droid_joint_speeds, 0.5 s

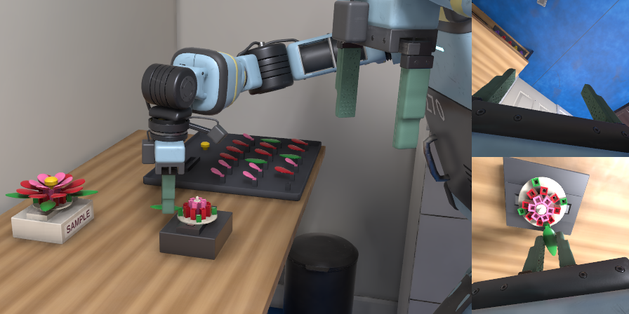R joints 96 13 -77 75 70 -93 52, 561 -46 77, 3 1 -100, -13 99 0, 21. L joints 131 77 -72 130 -64 113 -107, 321 345 331, 1 0 -100, -25 97 0, 110. Torso joints 433. Base. Camera 475 902 470, -3 -95 -31, -100 3 2

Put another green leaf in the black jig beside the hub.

[0.03, 0.00, 0.02, 0.02, 0.02, -0.04, 0.01, 0.74, 0.00, 0.00, 0.00, 0.00, 0.00, 0.00, 0.00, 0.00, 0.000, 0.000, 0.000, 0.000]
